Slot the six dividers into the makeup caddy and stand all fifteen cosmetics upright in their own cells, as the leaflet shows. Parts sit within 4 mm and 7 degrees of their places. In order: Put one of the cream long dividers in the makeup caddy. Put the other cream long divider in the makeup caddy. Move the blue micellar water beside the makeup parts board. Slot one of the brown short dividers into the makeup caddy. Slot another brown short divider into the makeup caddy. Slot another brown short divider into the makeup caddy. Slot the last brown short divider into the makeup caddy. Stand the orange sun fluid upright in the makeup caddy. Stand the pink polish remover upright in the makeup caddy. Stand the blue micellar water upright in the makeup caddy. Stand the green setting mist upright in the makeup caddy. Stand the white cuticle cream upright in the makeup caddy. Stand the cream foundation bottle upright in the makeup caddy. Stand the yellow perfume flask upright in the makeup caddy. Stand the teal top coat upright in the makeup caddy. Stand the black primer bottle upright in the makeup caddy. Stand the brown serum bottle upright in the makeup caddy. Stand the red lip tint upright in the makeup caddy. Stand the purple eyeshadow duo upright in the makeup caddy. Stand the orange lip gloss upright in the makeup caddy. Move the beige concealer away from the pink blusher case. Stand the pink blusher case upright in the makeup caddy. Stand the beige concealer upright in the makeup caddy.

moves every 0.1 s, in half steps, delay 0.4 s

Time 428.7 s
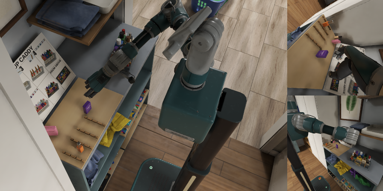C557 R456796444456585528447501415054t515512624i524581625m507582625r490540566l479539559e546726503

hold
hold
hold
hold
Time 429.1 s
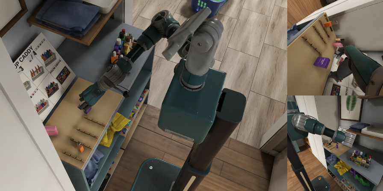C557 R450806436451581530449501414054t515512624i524581625m507582625r490540566l479539559e538737498

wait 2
R500508497
R500520497500500503500
R502534496
R503540498
R502532499
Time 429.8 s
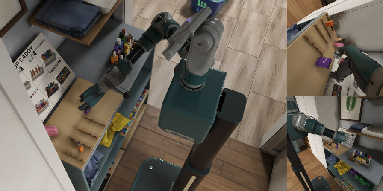C557 R450807436450581531449501414054t515512624i524581625m507582625r490540566l479539559e539738497

R500518497
hold
hold
hold
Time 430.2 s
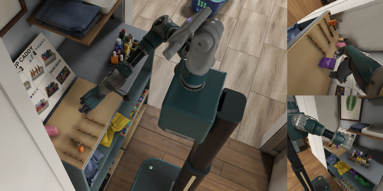C557 R450813436449581531449500414054t515512624i524581625m507582625r490540566l479539559e540742495

Rt500506500i500495500m500495500
hold
Ri500495500
Rt500504500i500495500m500495500
Rt500504500i500495500
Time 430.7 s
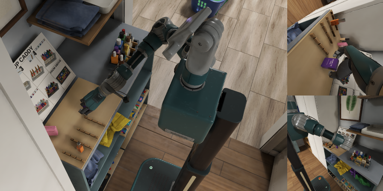C557 R450815436449581531449500414054t515512624i524581625m507582625r490540566l479539559e540743495

Ri500496500m500496500
Rt500499500i500501500m500496500
Rm500495500
Rt500504500i499498500m500499500
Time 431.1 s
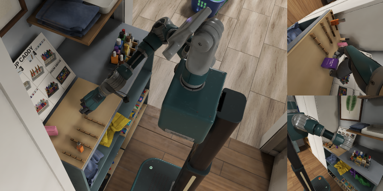C557 R450815436449581531449500414043t515518624i524575625m506576625r490540566l479539559e540743495

R502498499t501512498i499494499m500498499r500500498l500500498
R502492499t501517497i499492499m500496498r500500497l501500497
R500486497
R502480496i499492499m499493498r500500497l501501497
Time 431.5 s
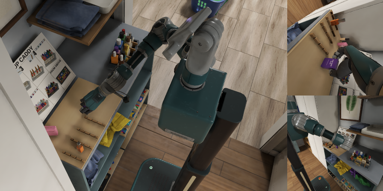C557 R450815436449581531449500414041t515517624i524574625m506571625r490540566l479539559e540743495

R502478496r500500497
R500482497l500501498
Rm500493498r500500497l500500498
hold
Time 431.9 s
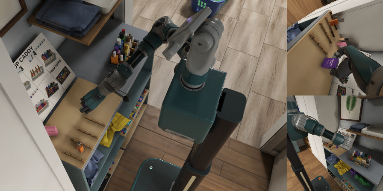C557 R450813436449581530449500414037t515521624i524573625m507573625r490540563l479539556e540742495

Rr500501497l500501498
hold
R503490498
R507476500r500501498l500501499
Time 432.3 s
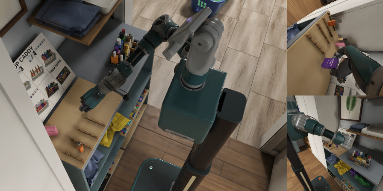C557 R450811436449581531449500414037t515520624i523572626m506572625r490540560l479540554e539741496

R521462502
R542452507
R567452513500496500500t500514497r500501499
R588462523502494499500
R603476526500494497500
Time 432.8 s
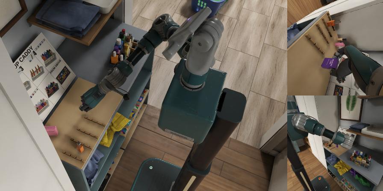C557 R450809436449581531449500414037t515520624i523572626m506572625r490541557l478541552e540740497

R607486529499494498500
R605494532500494500500
R605498535500494500500
R603500539499494498500
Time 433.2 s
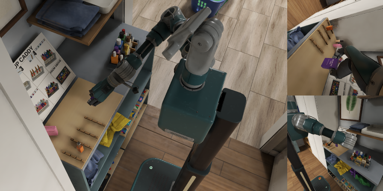C557 R463800439449581530451501413037t515520624i523572626m506572625r490542556l478542551e551732502

R600500546499492498500
R596500554500492497500
R590500563500492497500
R578500570499494498500
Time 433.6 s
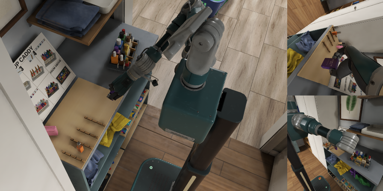C557 R485798446448581527454500411037t515520624i523572626m506572625r490543556l478542551e573722505

R562500571500494500500
R551502574500492500500
R538502586500492497500
R530500599500492497500
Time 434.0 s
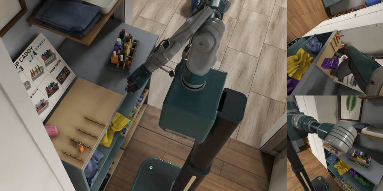C557 R505798458448582524460500409037t515520624i523572626m506572625r490543556l478542551e592705502

R516500607499492498500
R504498608500492500500
R494500608499494498500
R486500607500494497500
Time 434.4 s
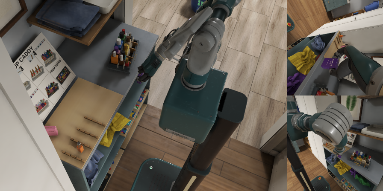C557 R516798474446582520464500407037t515520624i523572626m506572625r490543556l478542551e597693499

R479498607502494499500
R475498605502494499500
R472498604500494500500
R471498603500494500500
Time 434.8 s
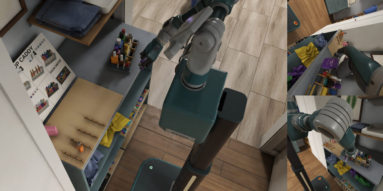C557 R518798500446583516470499405037t515520624i523572626m506572625r490543556l478542551e595693501

R471502593502496499500
R475506578502496499500
R482514553e455554506
R491518529
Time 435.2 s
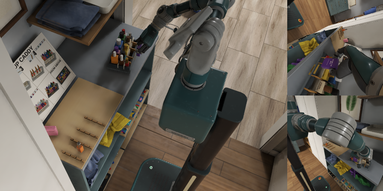C557 R512797522446583513475499403037t515520624i523572626m506572625r490543556l478542551e590706503

R495512511
hold
hold
hold
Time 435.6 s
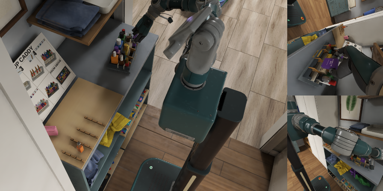C557 R507800537446583511478499402037t514520624i523572626m506572625r490543556l478542551e581717505

hold
hold
Rt502514497
hold
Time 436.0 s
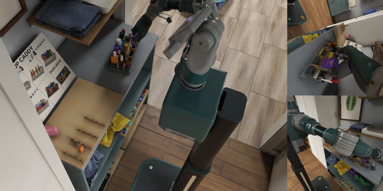C557 R507801538446583512478499403037t514520624i523572626m506572625r490543556l478542551e581718505

hold
R500504497
R498508497499502498500
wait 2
R502498496
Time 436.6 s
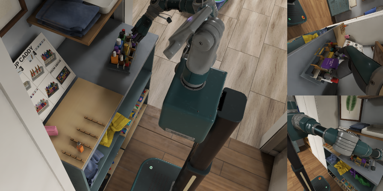C557 R507801538446583512477500403037t515520624i523572626m506572625r490543556l478542551e581718504

hold
hold
hold
hold
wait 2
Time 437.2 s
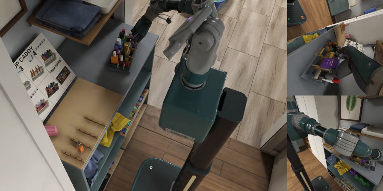C557 R507802538447584512477499403037t515520624i523572626m506572625r490543556l478542551e580719504

R500498497500498500500
hold
R501502494500498500500
R501508494
R502512496t500514498i500492498
R502512499
R500510497
R498508497
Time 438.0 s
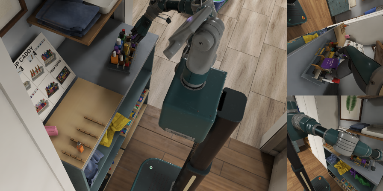C557 R507803538447584511478499403037t515520624i523572626m506572625r490543556l478542551e579719504

R498506497
R498504497
R500508497
R500512497
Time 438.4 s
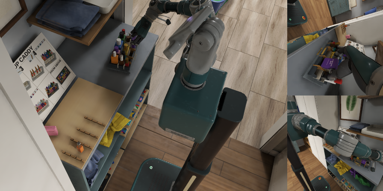C557 R507806538447584511478499402037t514520624i524571625m506572625r490543556l478542551e578721504

R502522496
R504528495
R504524495
R502514496
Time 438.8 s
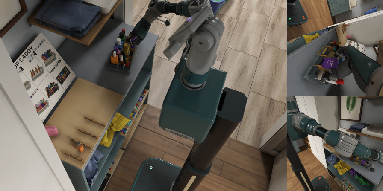C557 R506808539447584511478499402037t514520624i524571625m506572625r490543556l478542551e577723504

Rt502515497
hold
hold
Rt501508499i500497500m500497500
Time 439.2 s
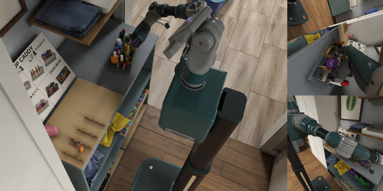C557 R506813538446584511478499402037t514520625i524571625m506572625r490543556l478542551e575727504

R503500498t499500500i500499500m500499500
Rt500499500i500501500m500501500
R502496496t500498500i500502500m500502500
R501480494t500498500i500503500m500503500
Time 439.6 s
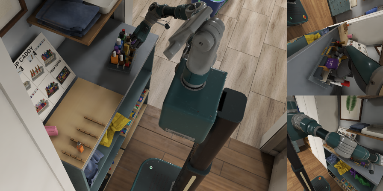C557 R506813538446584511478499402037t515520625i524571625m506572625r490543556l478542551e575727504

R500462490t500498500i500503500m500503500
R498440480502496499500t500497500i500504500m500504500r500500503l501498502
R496428464502494499500t500498500r500499504l500499503
R492426441500490497500t500499500r500498507l501498506
